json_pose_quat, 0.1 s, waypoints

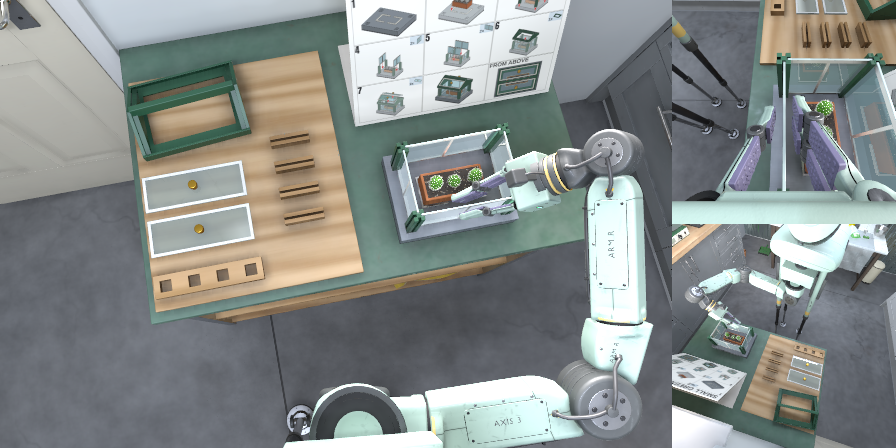R 570 -231 138, -8 70 -71, 99 12 0, 20. Base. Camera 354 26 1035, 22 -2 -98, -7 -100 1
{"arm": {"position": [0.570, -0.231, 0.138], "rotation": [0.285, -0.613, -0.691, -0.255], "gripper": 0.020}, "base": [0.000, 0.000, 0.000]}

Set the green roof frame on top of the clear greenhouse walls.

{"arm": {"position": [0.570, -0.231, 0.168], "rotation": [0.285, -0.614, -0.691, -0.254]}}
